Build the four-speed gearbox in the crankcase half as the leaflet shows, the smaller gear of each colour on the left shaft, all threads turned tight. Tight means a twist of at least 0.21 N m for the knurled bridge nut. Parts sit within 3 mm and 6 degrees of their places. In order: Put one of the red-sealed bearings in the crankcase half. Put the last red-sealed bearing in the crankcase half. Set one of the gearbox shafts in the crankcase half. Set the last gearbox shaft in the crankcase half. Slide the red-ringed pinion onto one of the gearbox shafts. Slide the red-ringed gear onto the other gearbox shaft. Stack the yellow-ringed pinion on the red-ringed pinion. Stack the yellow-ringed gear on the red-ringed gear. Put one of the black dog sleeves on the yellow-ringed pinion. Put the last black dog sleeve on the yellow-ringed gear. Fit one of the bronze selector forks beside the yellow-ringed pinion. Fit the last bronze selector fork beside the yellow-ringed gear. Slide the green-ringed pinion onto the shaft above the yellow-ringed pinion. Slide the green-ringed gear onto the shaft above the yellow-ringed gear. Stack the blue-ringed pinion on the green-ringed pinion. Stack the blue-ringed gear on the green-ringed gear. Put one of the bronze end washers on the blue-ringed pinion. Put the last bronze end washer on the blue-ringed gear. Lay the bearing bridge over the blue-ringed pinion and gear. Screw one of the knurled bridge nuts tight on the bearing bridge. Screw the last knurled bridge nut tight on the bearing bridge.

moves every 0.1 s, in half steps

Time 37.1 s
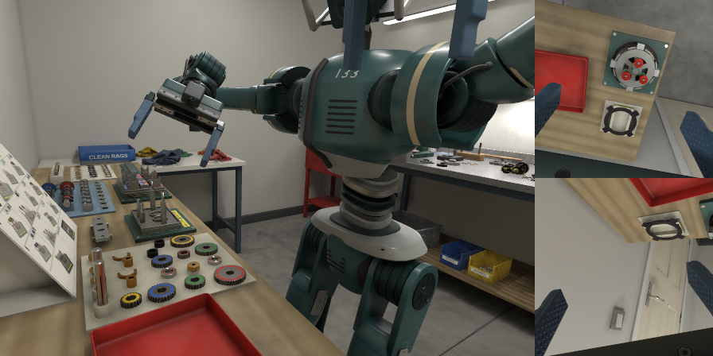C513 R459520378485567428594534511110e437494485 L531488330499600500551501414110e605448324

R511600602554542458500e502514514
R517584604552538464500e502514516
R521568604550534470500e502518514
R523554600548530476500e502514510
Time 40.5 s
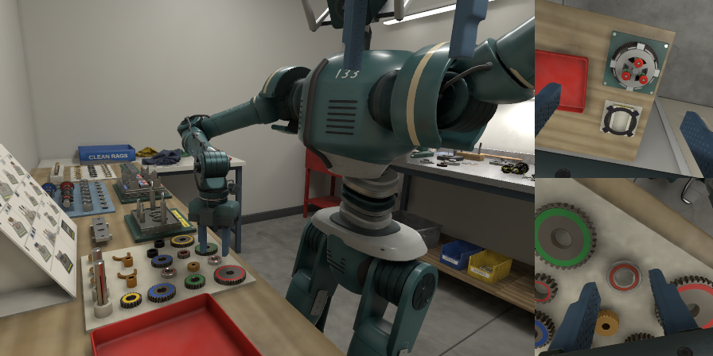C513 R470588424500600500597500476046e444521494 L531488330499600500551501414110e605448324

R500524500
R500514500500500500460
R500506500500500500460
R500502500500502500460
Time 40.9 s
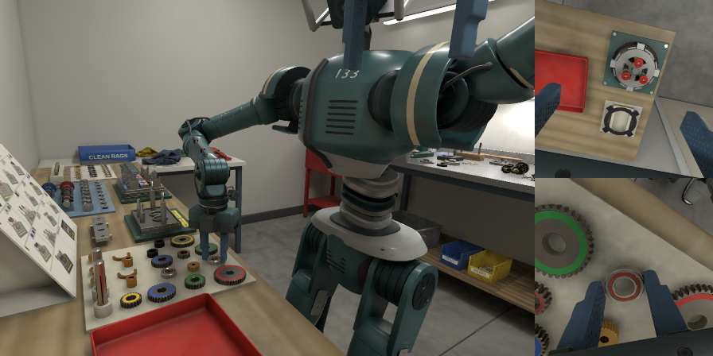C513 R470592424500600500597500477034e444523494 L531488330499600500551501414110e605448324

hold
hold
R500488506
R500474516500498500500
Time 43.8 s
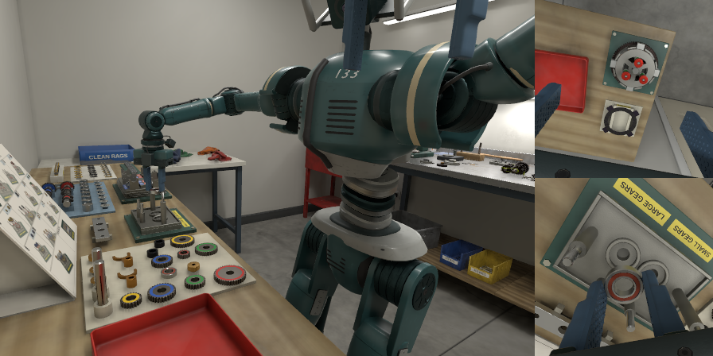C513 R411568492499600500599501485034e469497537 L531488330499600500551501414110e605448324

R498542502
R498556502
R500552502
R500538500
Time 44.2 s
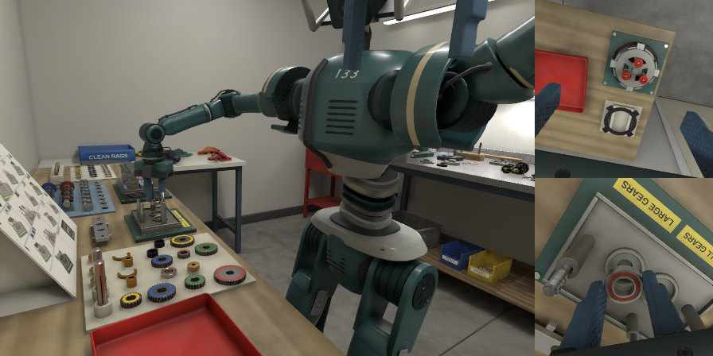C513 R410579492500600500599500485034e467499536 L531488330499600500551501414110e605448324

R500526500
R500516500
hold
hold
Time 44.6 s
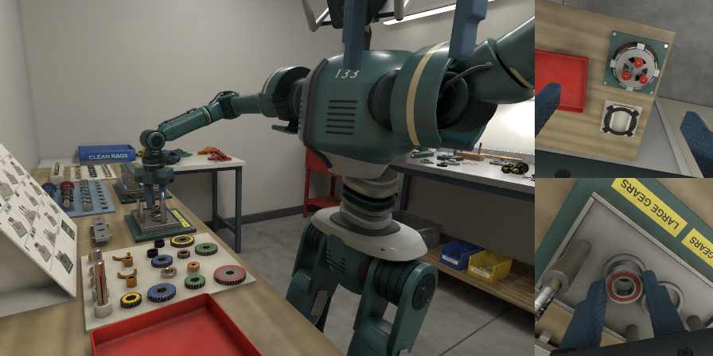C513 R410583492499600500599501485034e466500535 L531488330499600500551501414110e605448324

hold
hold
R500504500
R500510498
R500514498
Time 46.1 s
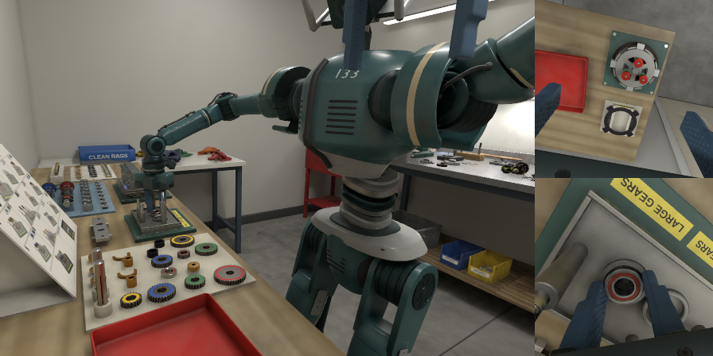C513 R411587492499600501599501486034e465501534 L531488330499600500551501414110e605448324

R500500500500500500507
hold
hold
hold
hold
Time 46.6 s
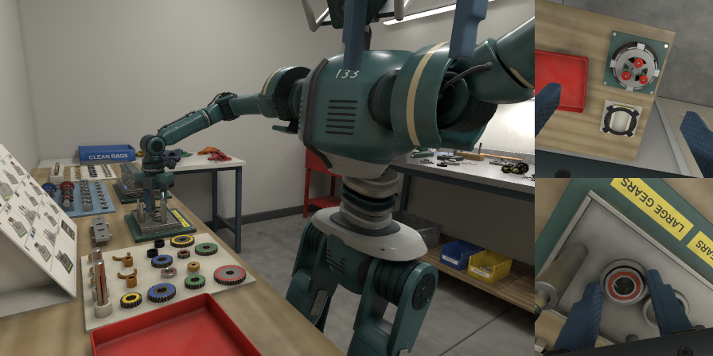C513 R410587492499600501599501486041e465501534 L531488330499600500551501414110e605448324

R500484500
R500466500
R498444496500502500500
R496430488500506500500
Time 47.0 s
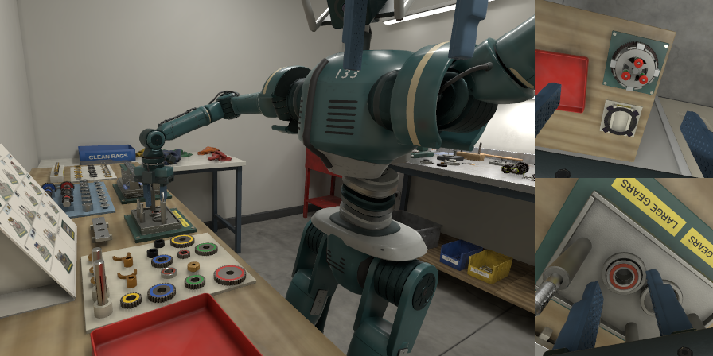C513 R410580492499600501599501485041e466499535 L531488330499600500551501414110e605448324

R492432466500512500500
R491446440500518500503
R497466414500522500500
R509482398500526500500
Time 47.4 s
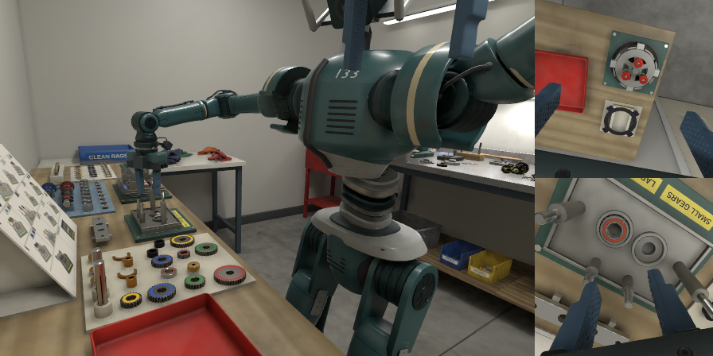C513 R409568480499600501596501473044e462500532 L531488330499600500551501414110e605448324

R523496390500528500500
R533506392500530500500
R541516396500532500500e460520446
R547522400500532500500e464516448
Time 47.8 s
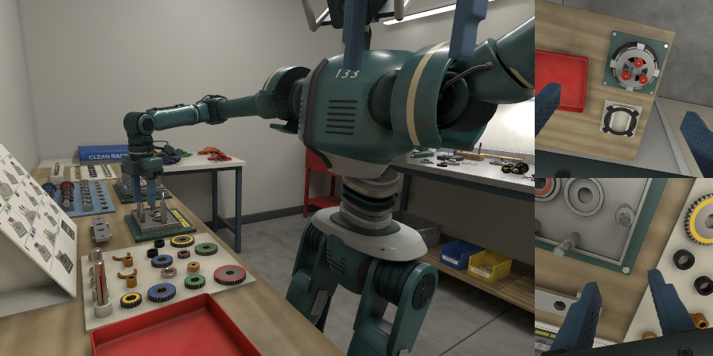C513 R416569457499600501588501453044e453505521 L531488330499600500551501414110e605448324

R551524402498532500500e466522442
R557526406498532500500
R561528407500532500500
R561530409500532500500
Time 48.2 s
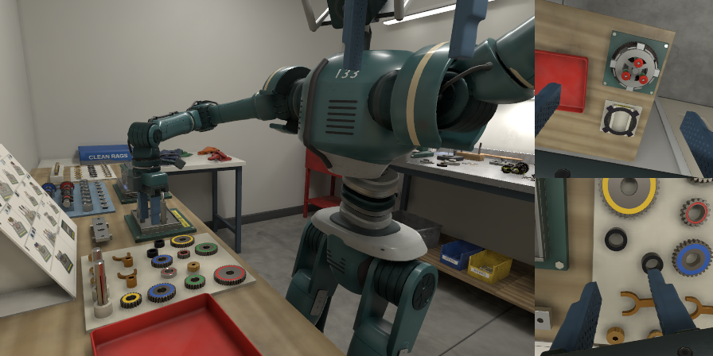C513 R427574436499600500575501434044e446511508 L531488330499600500551501414110e605448324

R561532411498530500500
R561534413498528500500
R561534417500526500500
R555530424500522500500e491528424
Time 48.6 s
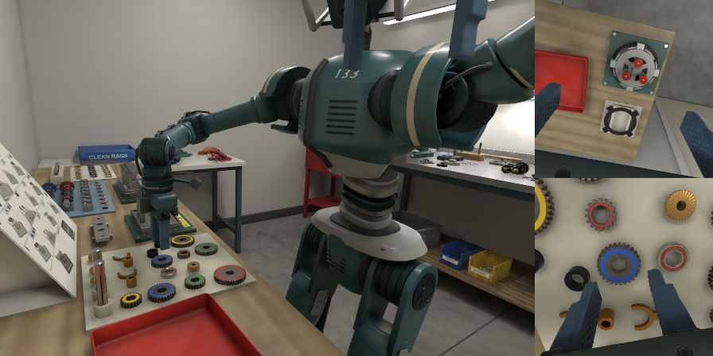C513 R440582417499600500559500419044e443519492 L531488330499600500551501414110e605448324

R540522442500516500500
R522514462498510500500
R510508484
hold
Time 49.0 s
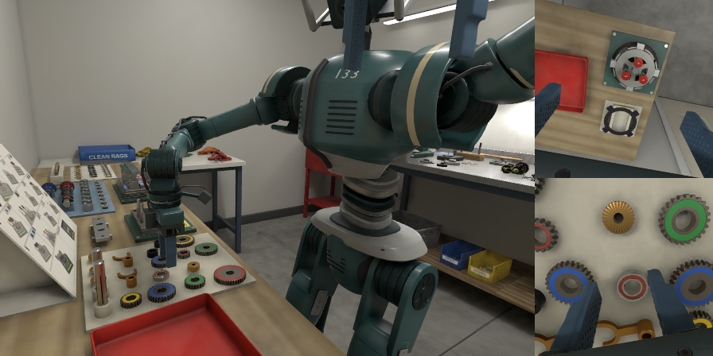C513 R447585408500600500552500415044e442522483 L531488330499600500551501414110e605448324

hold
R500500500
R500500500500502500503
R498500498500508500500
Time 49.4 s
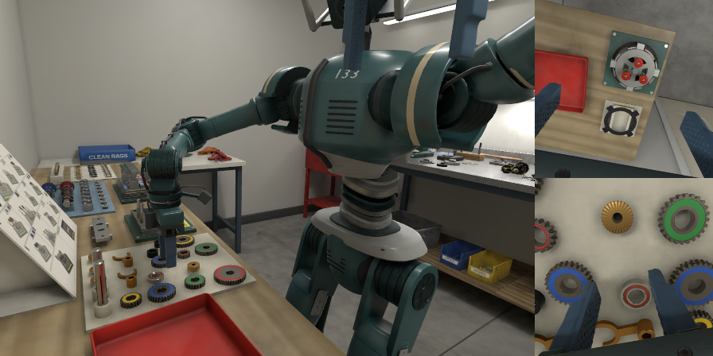C513 R446585408500600499551500414047e442522483 L531488330499600500551501414110e605448324

R494500494500518500500
R492500490500536500500
R490500488500552500500
R488500488500562500500
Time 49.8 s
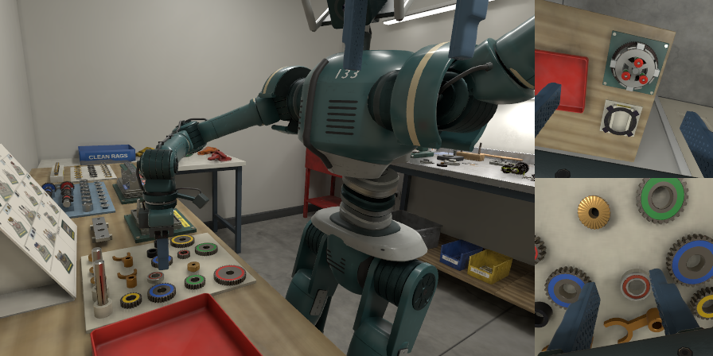C513 R445585406500600499524500403047e442524482 L531488330499600500551501414110e605448324

R486500488500564500500
R486500486500562500500
R488498486500558500500
R490500490500544500500
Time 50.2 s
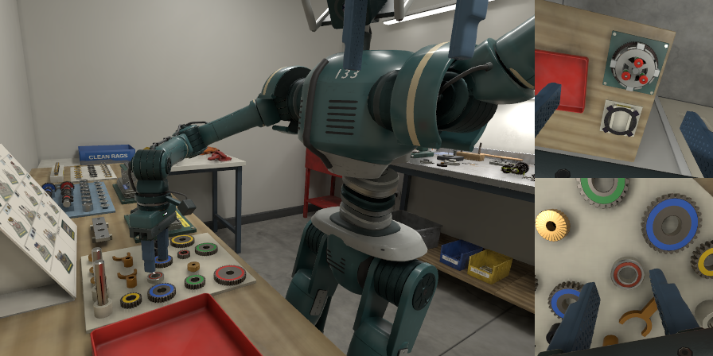C513 R442585403500600500480500402047e443526479 L531488330499600500551501414110e605448324

R494500494500528500500
hold
R498500498500504502500
hold
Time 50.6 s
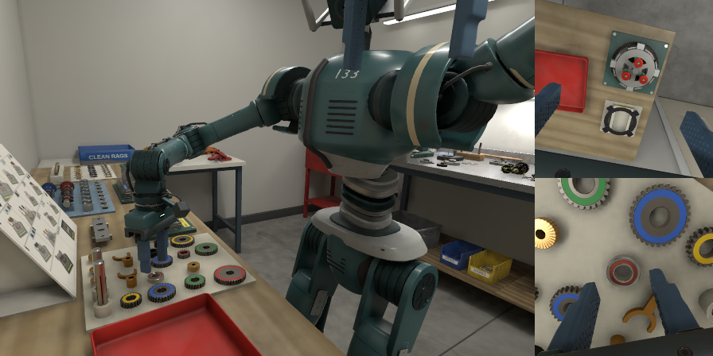C513 R441585403499600500471500404047e444527478 L531488330499600500551501414110e605448324

R500500500
hold
R500508500e498496502
R500518500
R500526500
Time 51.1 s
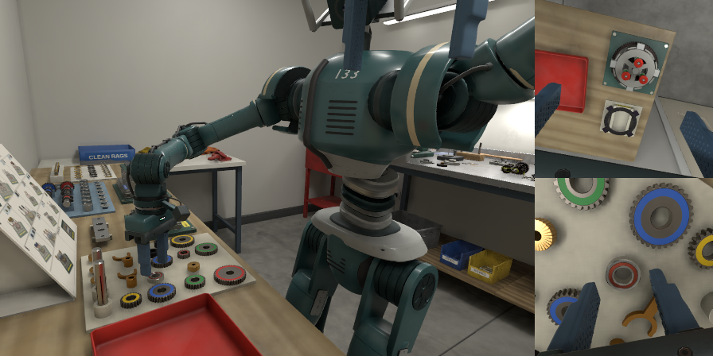C513 R441588403499600500471500404047e443527478 L531488330499600500551501414110e605448324

R502530500
R500524500
R500514500498500500460
R500506500498500500460
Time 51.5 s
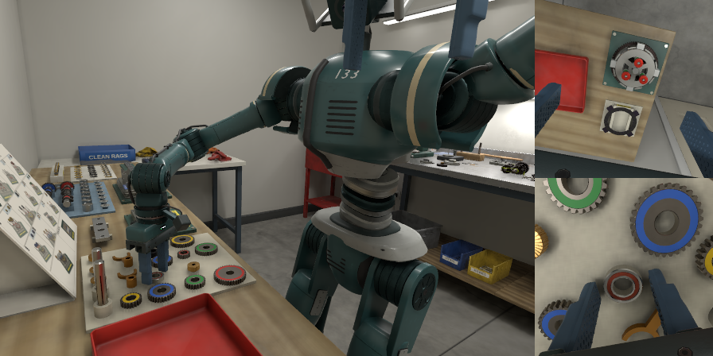C513 R441592403499600499471499404041e444529478 L531488330499600500551501414110e605448324

R500502500500500500460
R500500500500500500464
hold
hold
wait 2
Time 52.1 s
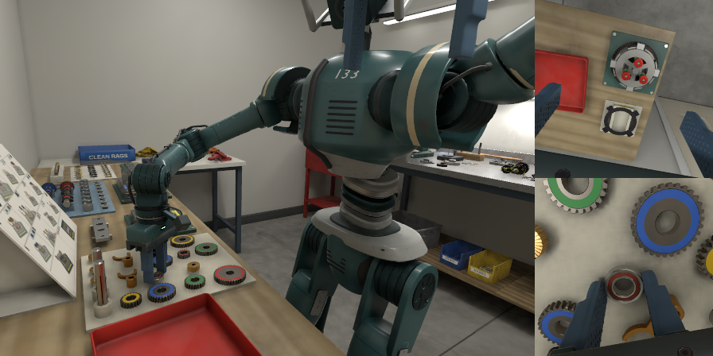C513 R441592403499600499471499404034e445529478 L531488330499600500551501414110e605448324

R498486504
R492472512
R478462538
R465460564502502500500
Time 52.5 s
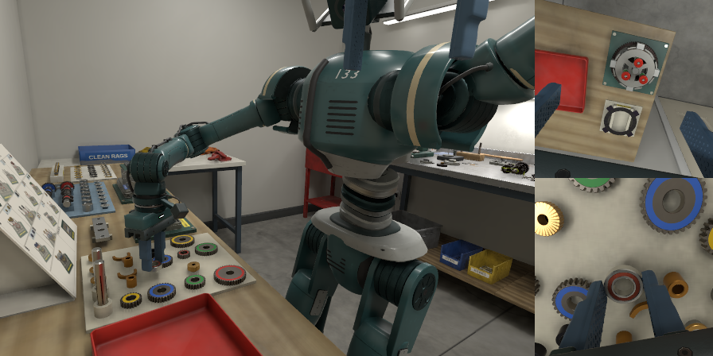C513 R438586408499600499471499404034e444527482 L531488330499600500551501414110e605448324

R453464584
R447470592
R445478596e511462584
R445484596500502500500
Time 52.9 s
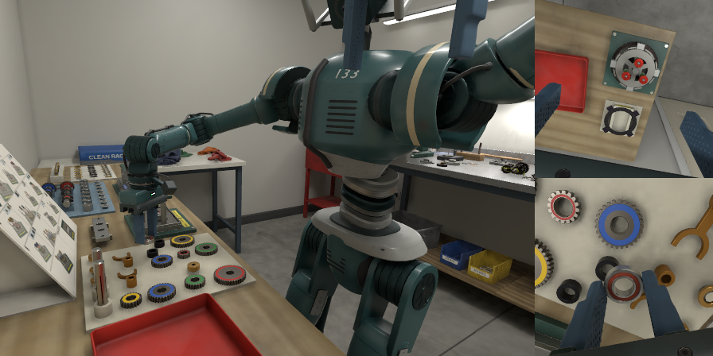C513 R427580428499600500471499404034e445520499 L531488330499600500551501414110e605448324

R447488598
R451492602
R457494606500502500500
R465496608
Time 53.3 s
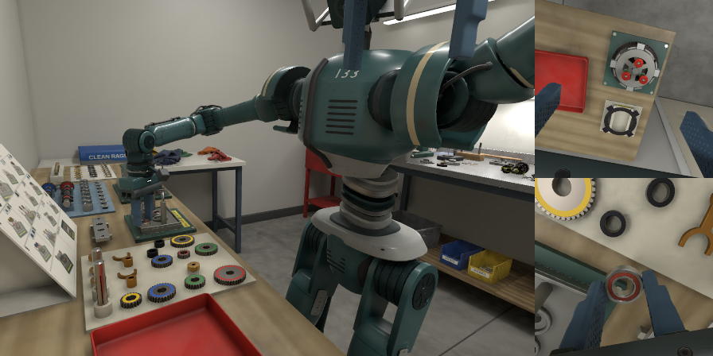C513 R417578451499600500469499405034e451513515 L531488330499600500551501414110e605448324

R473500608
R483504610502502500500
R499510606
R513514596
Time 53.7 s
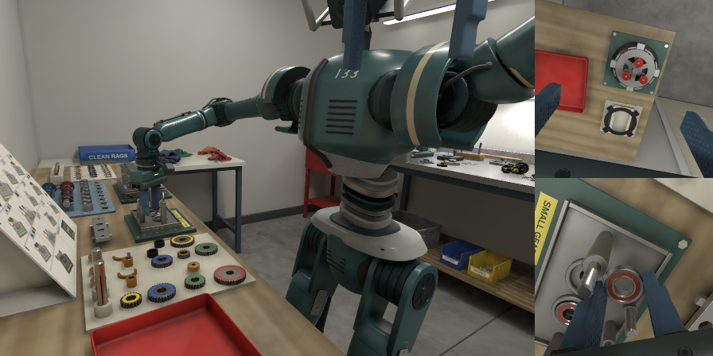C513 R415580474499600500469500405034e460506529 L531488330499600500551501414110e605448324

R517518568
R516518538
R508512516
R502504504
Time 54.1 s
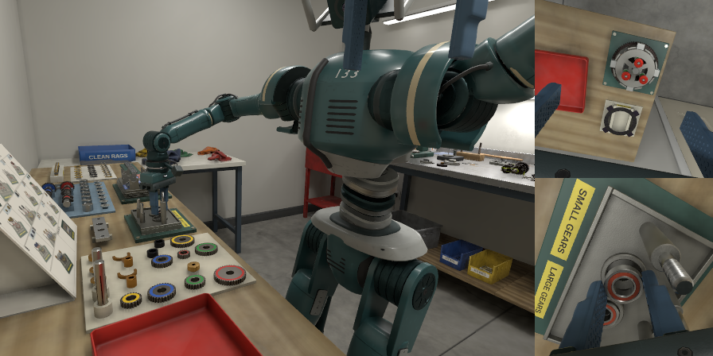C513 R417583481499600501469500405034e465502534 L531488330499600500551501414110e605448324

hold
hold
R500504500
R500510500498500498500
R500514500
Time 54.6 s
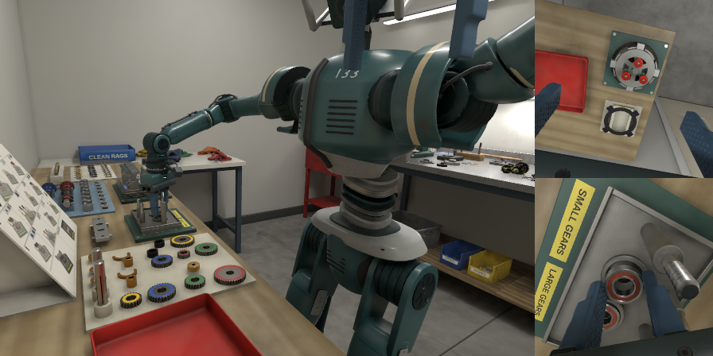C513 R417584481499600500469500405034e465503534 L531488330499600500551501414110e605448324

R500514500
R500512500
R500510500
R500506500
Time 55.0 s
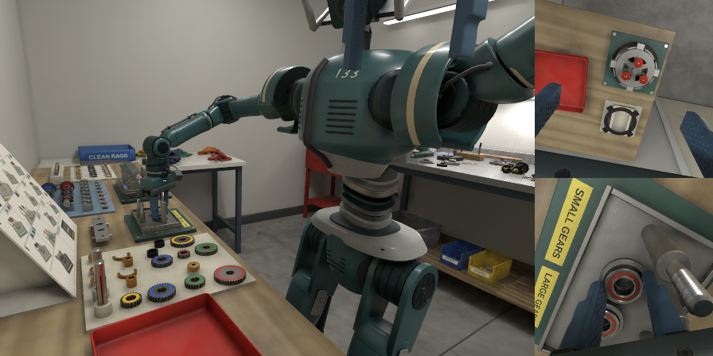C513 R417586481499600500469500405034e464504534 L531488330499600500551501414110e605448324

hold
R500500500
hold
R500500500500500500510
R500500500500500500507
hold
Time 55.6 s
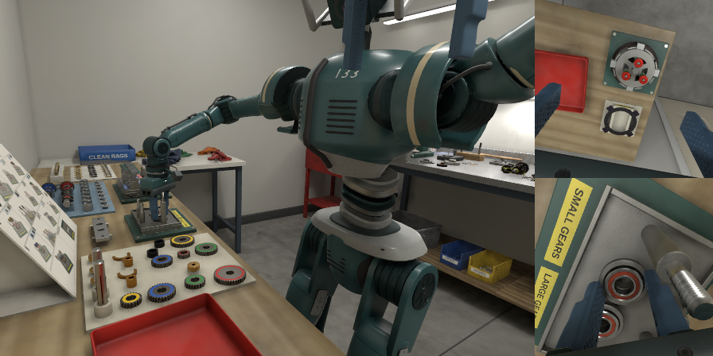C513 R417587481499600500469500405041e464504533 L531488330499600500551501414110e605448324

hold
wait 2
R498488498
R494472490
R486460464
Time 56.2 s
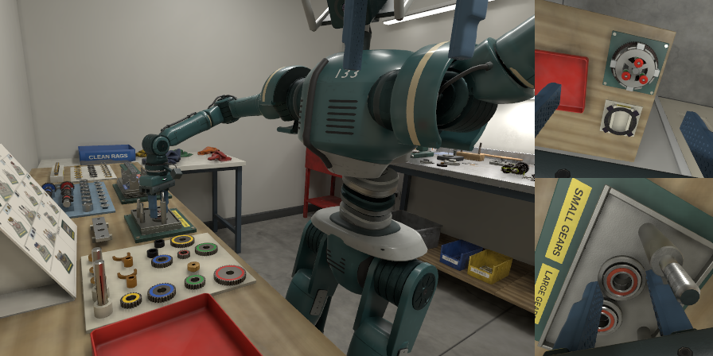C513 R417584481499600500469500405041e464503533 L531488330499600500551501414110e605448324

R479456432500500500487
R479458410e454526448
R483464398e447524436
R491470392
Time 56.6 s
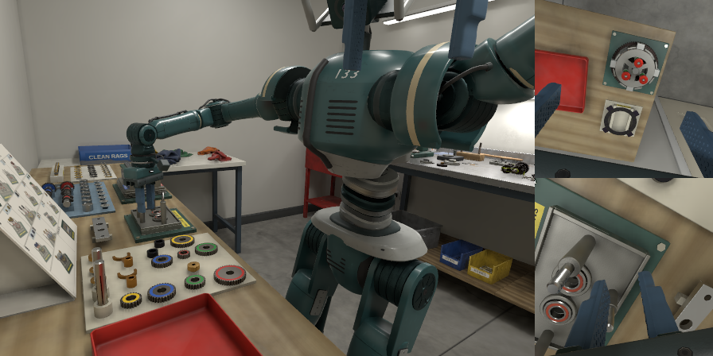C513 R412575463500600500468500405028e456508524 L531488330499600500551501414110e605448324

R497474388
R501476388500502500500
R507480388
R511482388
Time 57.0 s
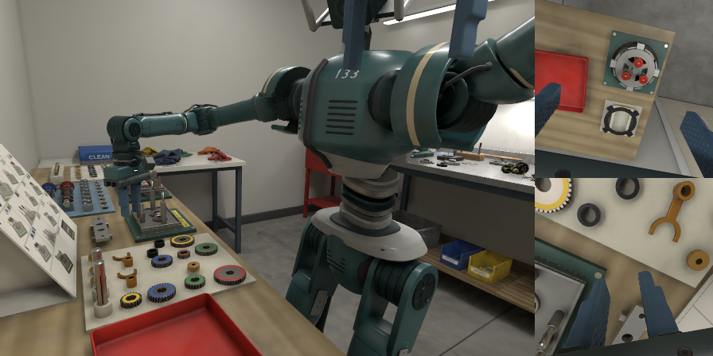C513 R413570439500600500467500405028e446513507 L531488330499600500551501414110e605448324

R511482388500500502500
R513484388e473502404
R515484388
R517484390
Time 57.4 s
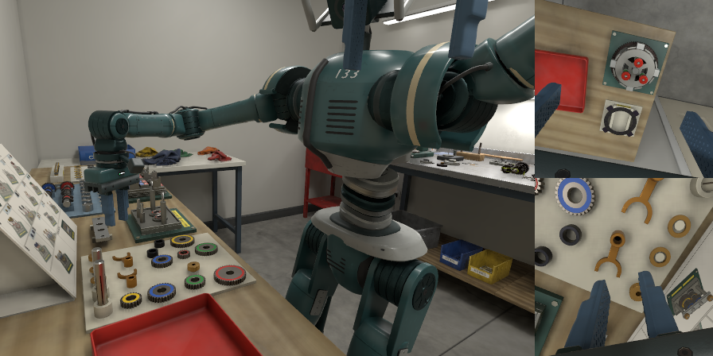C513 R416567415500600500467500405028e440515486 L531488330499600500551501414110e605448324

R519486390500502500500
R517488392
R515488400
R511492426
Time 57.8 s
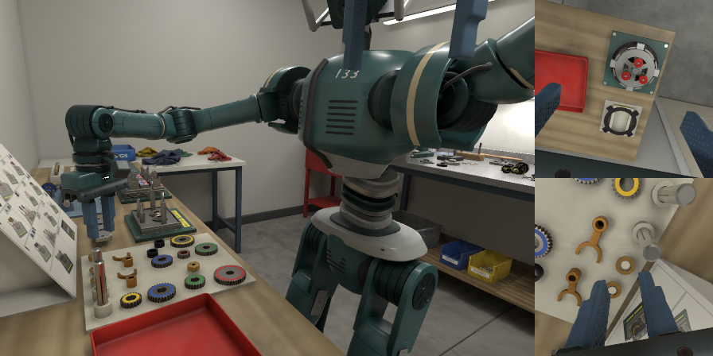C513 R419564392501600500466501406028e440514464 L531488330499600500551501414110e605448324

R508494454498500502500
R502498478
hold
R500500500
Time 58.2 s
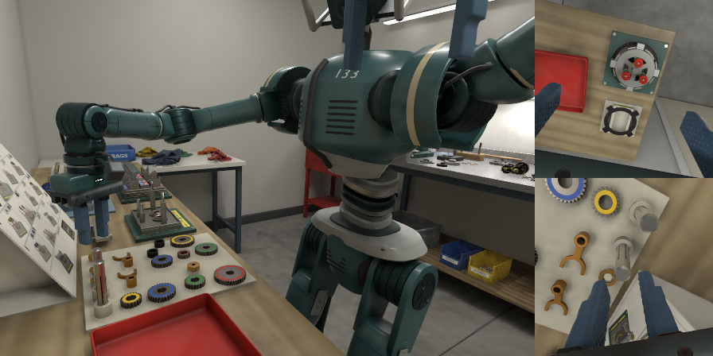C513 R420563385500600500466500406028e441514458 L531488330499600500551501414110e605448324

hold
hold
R502510500
R502520500
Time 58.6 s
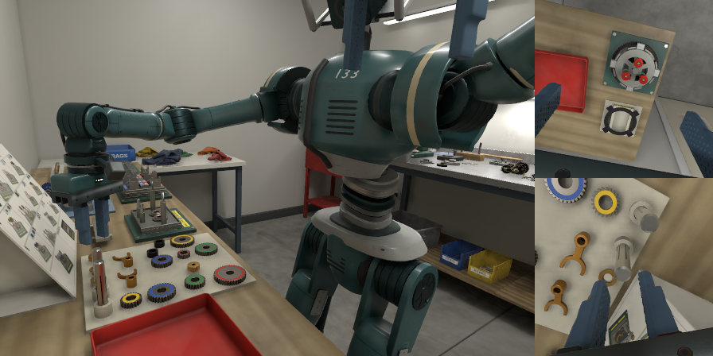C513 R420564386500600500466500406028e441514458 L531488330499600500551501414110e605448324

R502534500
R500544500e504514500
R500542500e504512500
R500534500e504512500
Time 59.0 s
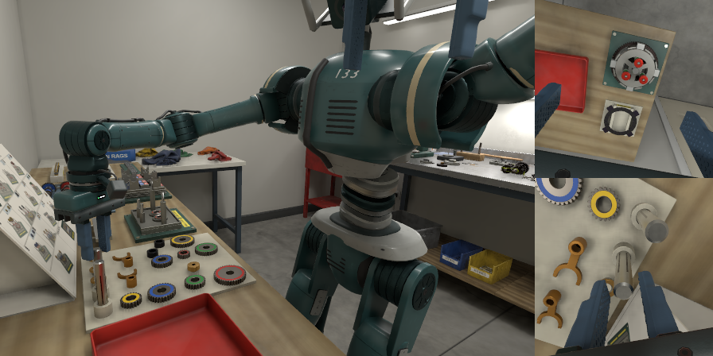C513 R421572386500600500466500406028e442517458 L531488330499600500551501414110e605448324

R500522500e502508500
R500512500500500498472
R500506500
R500502500500502500500
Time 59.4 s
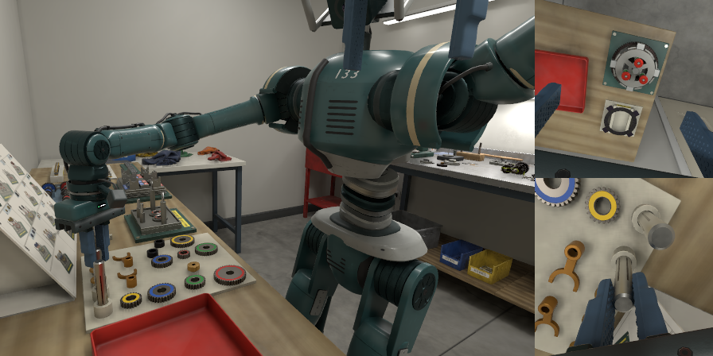C513 R421575386501600500466500406017e442518458 L531488330499600500551501414110e605448324

hold
hold
R500486500
R500468500
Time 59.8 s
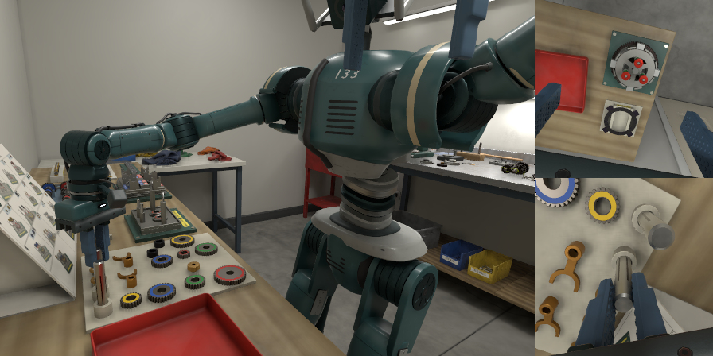C513 R421575386500600500466500406016e442518458 L531488330499600500551501414110e605448324

R500446502
R498432512
R496436536
R495448564500498500500
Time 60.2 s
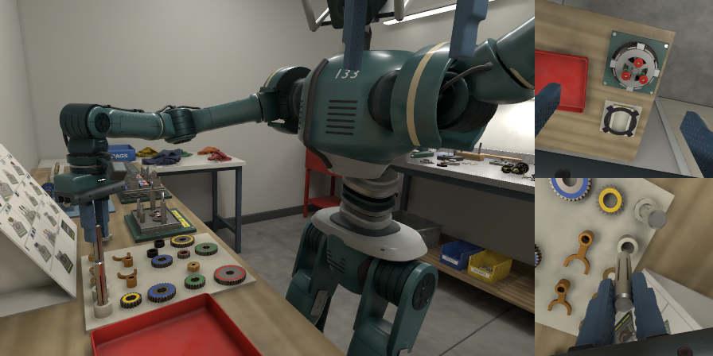C513 R420562389500600500466500406016e440513462 L531488330499600500551501414110e605448324

R491464590
R491474604e493488600
R491484612e501488608
R491490614
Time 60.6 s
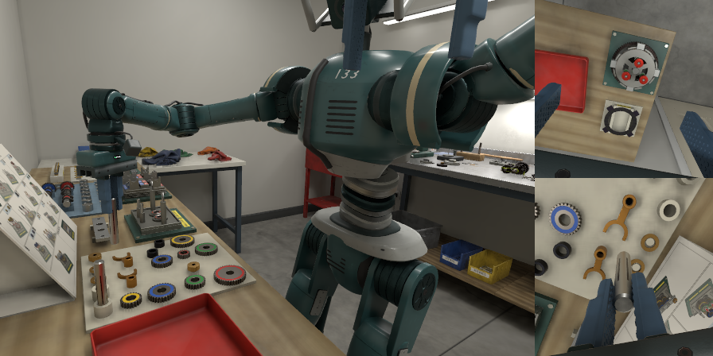C513 R418556410499600499466499406016e439511482 L531488330499600500551501414110e605448324

R489494614
R489496612
R489500612502498500500
R491502612
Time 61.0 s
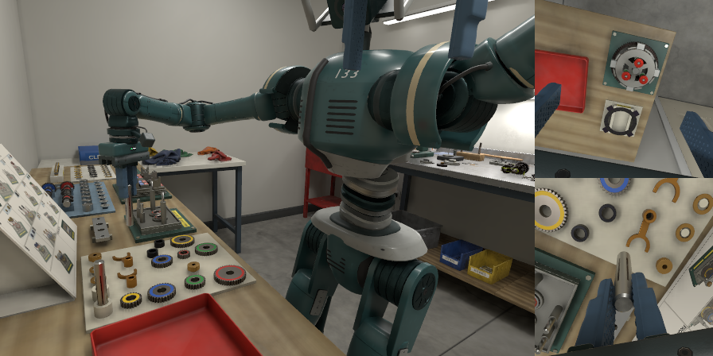C513 R416555434499600500467499406016e444509504 L531488330499600500551501414110e605448324

R491506612
R489508612
R489508610
R489510610
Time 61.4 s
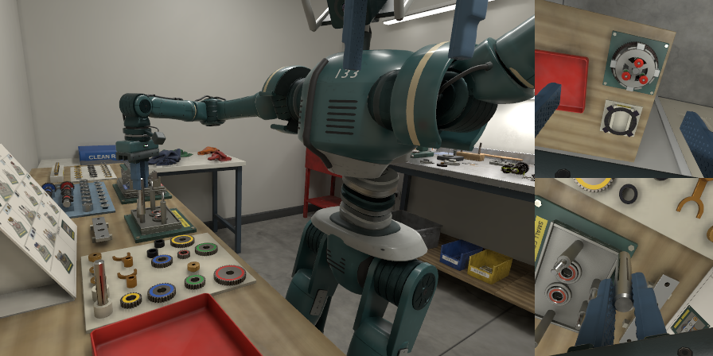C513 R414557458499600500467500405016e454505522 L531488330499600500551501414110e605448324

R489512610500498498500
R489516610
R489520606
R491522596
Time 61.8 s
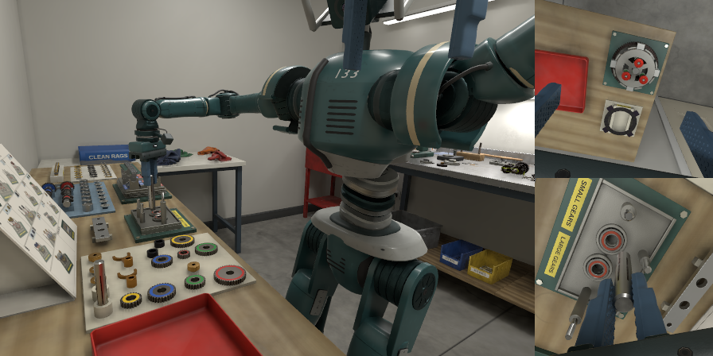C513 R411560482500600500468500405016e465499535 L531488330499600500551501414110e605448324

R495522566
R496522538
R498514516
hold
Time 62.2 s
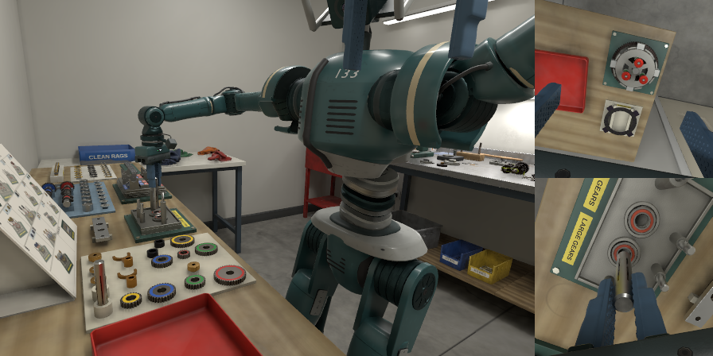C513 R411565492500600500469500405016e469497538 L531488330499600500551501414110e605448324

hold
hold
R500500498
R500504498500500502500
R500508500
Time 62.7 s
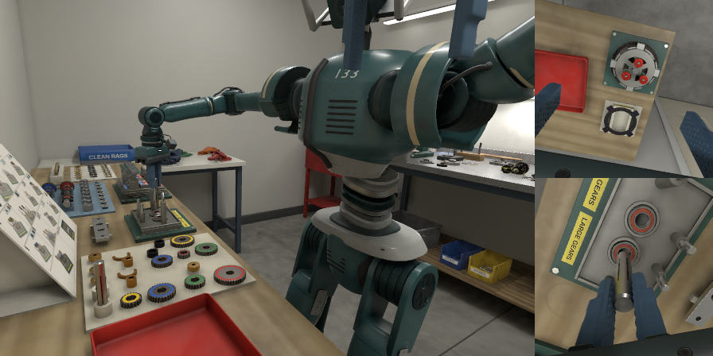C513 R411565492499600501469500405016e469497538 L531488330499600500551501414110e605448324

R500508502
R498508500
R500510500
R500510500
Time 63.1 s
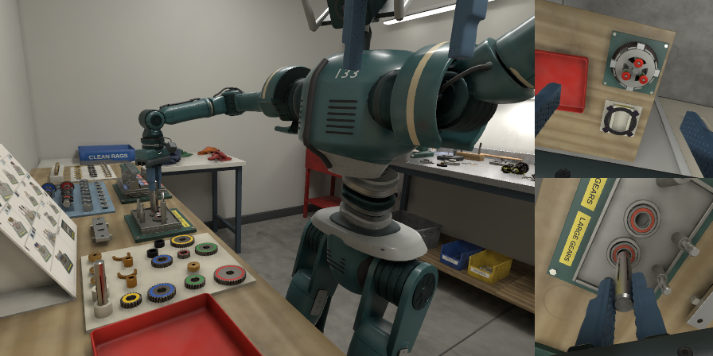C513 R410567492499600501469500405016e469497538 L531488330499600500551501414110e605448324

R500508500
R500508500
R500512500
R500510500
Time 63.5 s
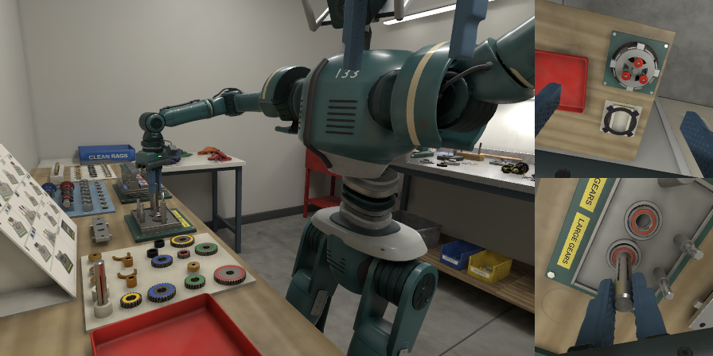C513 R410570492499600500469500405016e469497537 L531488330499600500551501414110e605448324

R500508500
R500508500
R500510500
R498510500
